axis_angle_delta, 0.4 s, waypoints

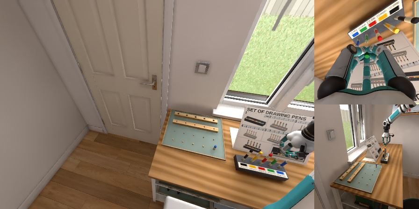R 528 -330 201, 0 0 -100, 99 14 0, 10, tips 0 -12 146, 12 -4 147, 8 10 147, -7 11 147, -11 -3 147. Base. Camera 22 208 845, 70 21 -68, 28 -96 0

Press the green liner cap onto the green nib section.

position: 0.1 -0.1 -2.1; rotation: -1.00 -0.08 -0.04 0.1; gripper: 0.0; thumb: 0.0 0.9 -0.5; index: -1.7 0.6 -1.1; middle: -1.0 -1.3 -1.0; ring: 0.9 -1.2 -0.9; little: 1.6 0.5 -1.0
base: 0.0 0.0 0.0
